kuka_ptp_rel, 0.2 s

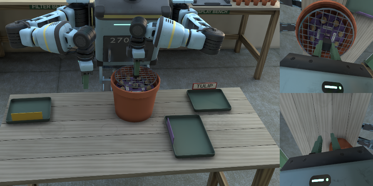R joints 120 48 -80 113 -84 102 -32, 459 -220 992, -1 -3 -100, -99 -15 1, 28. L joints 120 14 -80 116 -83 98 14, 357 3 987, 0 0 -100, 100 2 0, 25. Torso joints 396. Base. Camera 1642 -188 1780, -81 13 -58, 13 99 5

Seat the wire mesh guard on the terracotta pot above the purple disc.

L: PTP_REL {A1 -1.10, A2 0.19, A3 -1.06, A4 0.48, A5 -1.51, A6 -0.75, A7 0.04}
L: GRIP(15.9)
